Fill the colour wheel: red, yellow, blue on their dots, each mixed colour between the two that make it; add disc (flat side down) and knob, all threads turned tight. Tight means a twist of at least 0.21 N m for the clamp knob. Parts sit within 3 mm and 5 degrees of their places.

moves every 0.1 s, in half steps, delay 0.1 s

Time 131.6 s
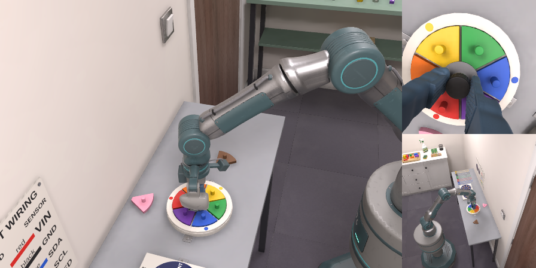C541 R490725427500600501484501401029e574614429

R492498508496630501500
R494498510496624502500
R498498510497602503500
R500498507498576503500
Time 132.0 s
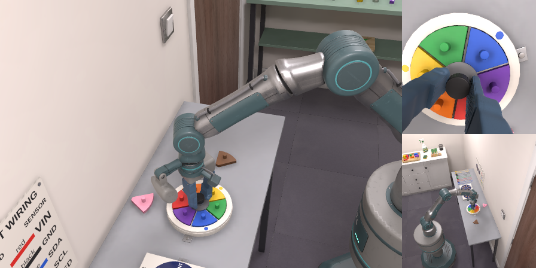C541 R487725430501600501411501454029e572616430

R502498505496548503500
R503498503497530501500
R502498499500486500500
hold
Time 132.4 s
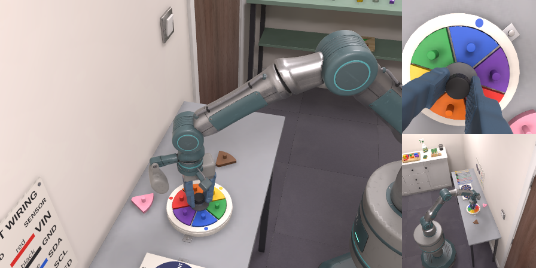C541 R487725430501600501403501475029e572616430

hold
hold
hold
R501498503500512500500
R501498503500526500500
